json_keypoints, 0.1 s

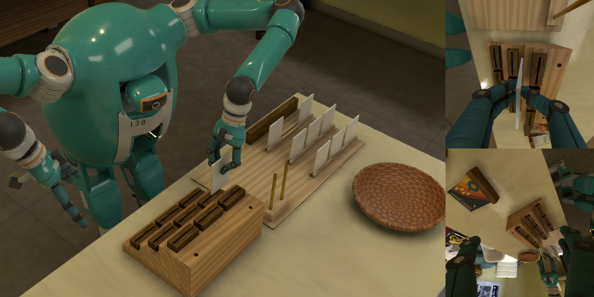R 379 -391 1094, 22 42 -88, -89 45 -1, 126, tips 0 -75 146, 12 74 147, -12 74 147. L 427 12 975, -2 -19 -98, 100 8 -4, 0, tips 0 7 145, 12 -8 146, -12 -7 146. Base. Camera 1231 -852 2025, -52 56 -64, 70 71 5
{"right": {"points": [352.6, -441.4, 1200.0, 444.5, -423.6, 1095.3, 313.8, -358.2, 1093.7], "thumb": [0.0, -74.9, 145.6], "index": [11.5, 73.7, 146.7], "middle": [-11.5, 73.7, 146.7]}, "left": {"points": [429.7, 35.5, 1092.9, 437.1, 13.1, 974.8, 417.2, 11.5, 975.6], "thumb": [0.0, 7.4, 144.9], "index": [11.5, -7.5, 146.5], "middle": [-11.5, -7.4, 146.5]}, "base": [0.0, 0.0, 0.000]}

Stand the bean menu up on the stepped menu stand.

{"right": {"points": [352.5, -441.4, 1199.6, 444.4, -423.4, 1094.9, 313.8, -358.1, 1093.4], "index": [11.5, 73.6, 146.8], "middle": [-11.5, 73.6, 146.8]}, "left": {"points": [445.2, -14.8, 1101.7, 451.4, -38.1, 983.7, 431.5, -39.7, 984.7], "thumb": [0.0, -16.1, 130.8], "index": [11.5, 11.5, 137.3], "middle": [-11.5, 11.3, 137.0]}}
